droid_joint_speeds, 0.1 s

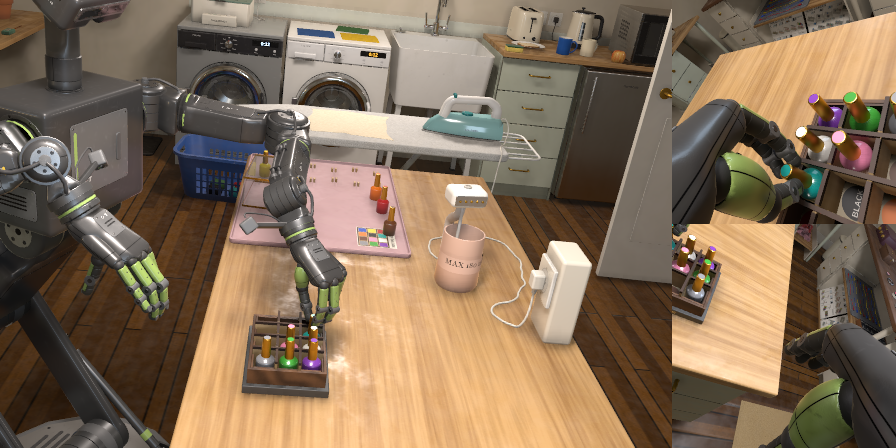R joints 138 86 -118 132 83 -73 39, 386 -313 1057, 0 0 -100, 99 15 1, 96, tips 15 -12 123, 21 106 124, 4 106 125, -13 107 122, -28 104 102. L joints 87 19 -94 88 53 -57 58, 577 -24 930, 7 -6 -100, -92 38 -9, 7, tips 15 -35 124, 24 -58 125, 6 -56 125, -10 -43 57, -22 -42 52. Torso joints 402. Base. Camera 969 -1081 1626, -30 86 -41, 92 38 11

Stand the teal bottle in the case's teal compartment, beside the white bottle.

[0.00, 0.00, 0.00, 0.00, 0.00, 0.00, 0.00, 0.00, 0.000, 0.000, 0.000, 0.000, 0.000, 0.000, 0.000, 0.000, 0.000, 0.000, 0.000, 0.000, 0.000, 0.000, 0.000, 0.00, 0.00, 0.00, 0.00, 0.00, 0.00, 0.00, 1.00, 0.000, 0.000, 0.000, 0.006, -0.010, 0.004, 0.000, 0.000, 0.000, 0.000, 0.000, 0.000, 0.000, 0.000, 0.000, 0.000, 0.000, 0.000, 0.00]
